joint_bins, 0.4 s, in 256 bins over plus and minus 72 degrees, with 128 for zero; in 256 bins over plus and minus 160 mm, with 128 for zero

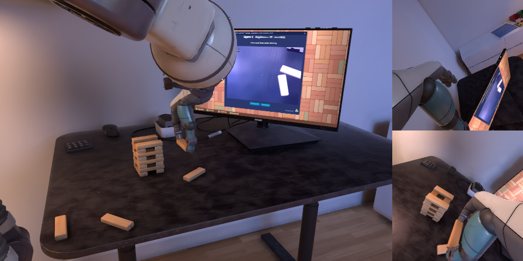R joints 62 58 -83 106 93 -44 -47, 526 -188 113, -1 -1 -100, 14 99 -1, 46, tips 21 12 153, 21 103 155, 9 55 80. L joints 81 13 -38 83 32 -106 36, 814 33 600, 0 0 -100, -100 0 0, 119, tips 21 14 152, 30 -130 154, 6 -130 154. Torso joints 567. Camera 141 -918 424, 47 82 -32, 86 -50 -1

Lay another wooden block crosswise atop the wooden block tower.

129 122 126 140 109 127 153 66 128 128 128 128 128 128 128 128 128 128 128 128 128 128 128 128 255 128 128 128 128 128 128 128 128 128 128
